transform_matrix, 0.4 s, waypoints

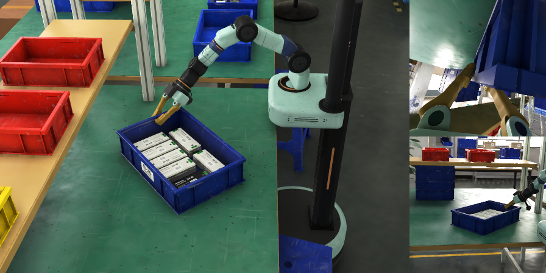R 526 193 76, 59 49 -64, -64 77 0, 10. Camera 190 1581 1038, 10 -80 -59, -99 -10 -3
matrix: -0.490 -0.644 0.587 0.526 -0.417 0.765 0.491 0.193 -0.765 -0.004 -0.643 0.076; gripper: 0.010

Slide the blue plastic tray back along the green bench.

matrix: -0.491 -0.651 0.579 0.516 -0.422 0.759 0.496 0.207 -0.762 -0.001 -0.647 0.075; gripper: 0.000
